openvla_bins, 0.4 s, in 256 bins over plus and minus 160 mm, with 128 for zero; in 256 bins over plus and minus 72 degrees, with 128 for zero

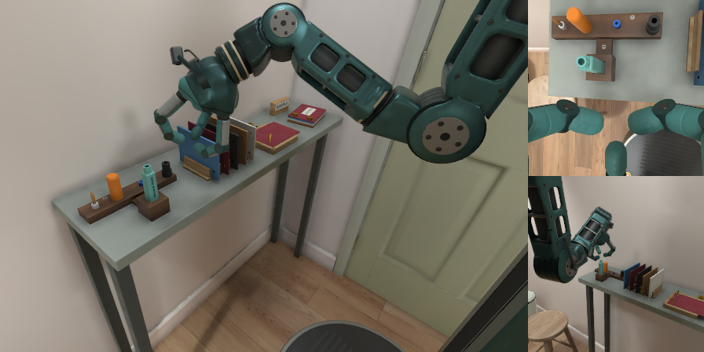R -134 -56 521, -45 70 55, 83 9 55, 24, tips 0 -20 136, 17 10 136, -17 10 136. Base. Camera 412, 8 -83 -55

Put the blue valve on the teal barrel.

128 128 128 128 128 128 41 128 128 128 128 128 128 128 128 128 203 128 128
